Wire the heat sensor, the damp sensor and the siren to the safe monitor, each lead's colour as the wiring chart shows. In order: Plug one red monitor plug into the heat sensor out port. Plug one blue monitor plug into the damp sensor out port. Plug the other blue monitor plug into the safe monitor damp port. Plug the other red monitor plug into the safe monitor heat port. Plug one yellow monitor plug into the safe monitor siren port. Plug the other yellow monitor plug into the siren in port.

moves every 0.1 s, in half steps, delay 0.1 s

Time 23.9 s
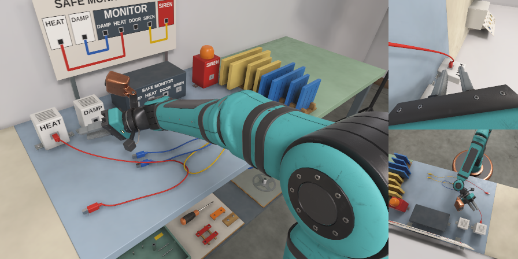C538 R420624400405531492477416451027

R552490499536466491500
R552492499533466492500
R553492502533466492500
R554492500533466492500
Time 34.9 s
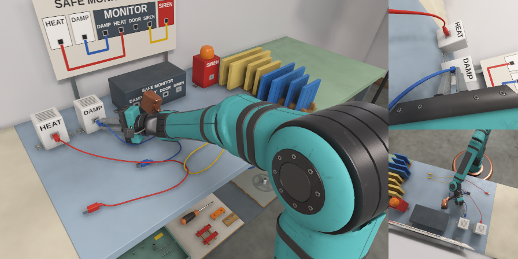C538 R425630422404518524486402516012

R492500508
R494502507502500499500
R495504505
R495508505505500495500
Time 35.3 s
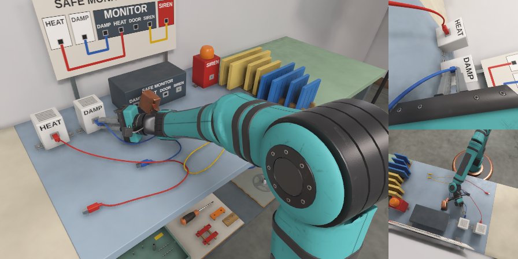C538 R424631423404518524486402516012

R495512503506498491500
R493514502509498488500
R493516502508498486500
R493516504507500487500
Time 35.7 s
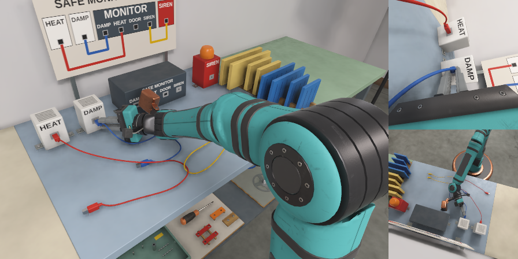C538 R423632423405519523484402511012

R493510502504500491500
R493506502
R491504504
R490504508
